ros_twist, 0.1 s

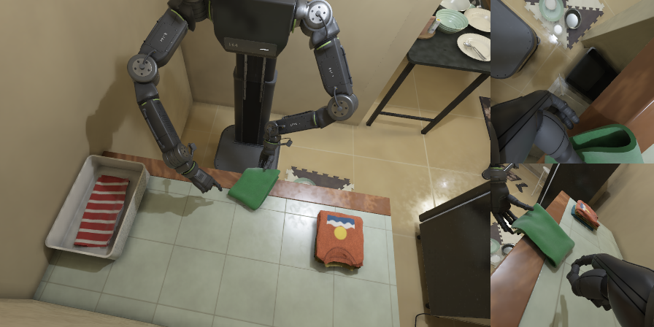R 582 -75 942, -1 -2 -100, 31 95 -3, 0, tips 28 66 79, 24 92 102, 4 34 54, -9 31 50, -19 31 46. L 431 140 834, 97 -10 -21, 21 -2 98, 65, tips 8 24 96, 18 -54 106, 4 -53 105, -11 -97 100, -26 -92 83. Base. Camera 957 122 1909, -46 -7 -89, -18 98 2

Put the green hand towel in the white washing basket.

right_twist: {linear: {x: 0.000, y: 0.000, z: 0.000}, angular: {x: 0.00, y: 0.00, z: 0.00}}
right_gripper: {position: 0.000}
right_thumb: {thumb_x: 0.000, thumb_y: 0.000, thumb_z: 0.000}
right_index: {index_x: 0.000, index_y: 0.000, index_z: 0.000}
right_middle: {middle_x: 0.000, middle_y: 0.000, middle_z: 0.000}
right_ring: {ring_x: 0.000, ring_y: 0.000, ring_z: 0.000}
right_little: {little_x: 0.000, little_y: 0.000, little_z: 0.000}
left_twist: {linear: {x: 0.022, y: 0.000, z: 0.006}, angular: {x: 0.00, y: 0.00, z: 0.00}}
left_gripper: {position: 0.065}
left_thumb: {thumb_x: 0.000, thumb_y: 0.000, thumb_z: 0.000}
left_index: {index_x: 0.000, index_y: 0.000, index_z: 0.000}
left_middle: {middle_x: 0.000, middle_y: 0.000, middle_z: 0.000}
left_ring: {ring_x: 0.000, ring_y: 0.000, ring_z: 0.000}
left_little: {little_x: 0.000, little_y: 0.000, little_z: 0.000}
cmd_vel: {linear: {x: 0.000, y: 0.000}, angular: {z: 0.00}}
